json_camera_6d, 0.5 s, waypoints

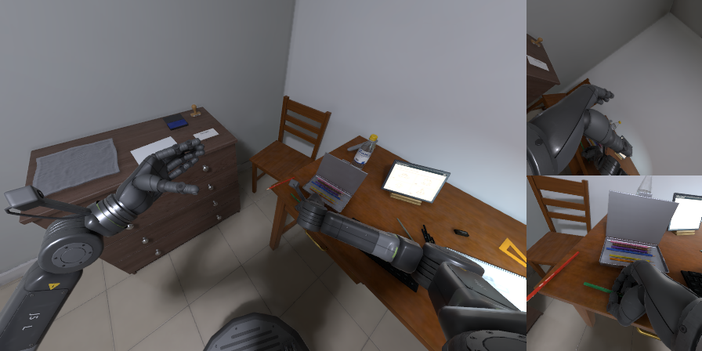R 155 118 714, -31 31 90, 82 -40 41, 0, tips 18 36 106, 19 53 107, 6 43 72, -10 40 64, -21 39 58. L -134 -21 341, 98 -19 3, 17 79 -59, 96, tips 15 12 123, 21 -106 124, 4 -106 125, -13 -107 122, -28 -104 102. Camera 591, 5 -68 -73
{"right": {"position": [0.155, 0.118, 0.714], "rotation": [-0.486, -0.864, 0.132, 0.819, -0.397, 0.414], "gripper": 0.000, "thumb": [0.018, 0.036, 0.106], "index": [0.019, 0.053, 0.107], "middle": [0.006, 0.043, 0.072], "ring": [-0.010, 0.040, 0.064], "little": [-0.021, 0.039, 0.058]}, "left": {"position": [-0.134, -0.021, 0.341], "rotation": [-0.088, -0.589, -0.803, 0.173, 0.785, -0.595], "gripper": 0.096, "thumb": [0.015, 0.012, 0.123], "index": [0.021, -0.106, 0.124], "middle": [0.004, -0.106, 0.125], "ring": [-0.013, -0.107, 0.122], "little": [-0.028, -0.104, 0.102]}}

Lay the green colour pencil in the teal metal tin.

{"right": {"position": [0.173, 0.089, 0.693], "rotation": [-0.486, -0.864, 0.134, 0.819, -0.397, 0.415], "gripper": 0.000, "thumb": [0.018, 0.039, 0.105], "index": [0.020, 0.049, 0.105], "middle": [0.006, 0.043, 0.068], "ring": [-0.010, 0.041, 0.060], "little": [-0.021, 0.040, 0.055]}, "left": {"position": [-0.134, -0.021, 0.341], "rotation": [-0.088, -0.588, -0.804, 0.173, 0.786, -0.594], "gripper": 0.096, "thumb": [0.015, 0.012, 0.123], "index": [0.021, -0.106, 0.124], "middle": [0.004, -0.106, 0.125], "ring": [-0.013, -0.107, 0.122], "little": [-0.028, -0.104, 0.102]}}
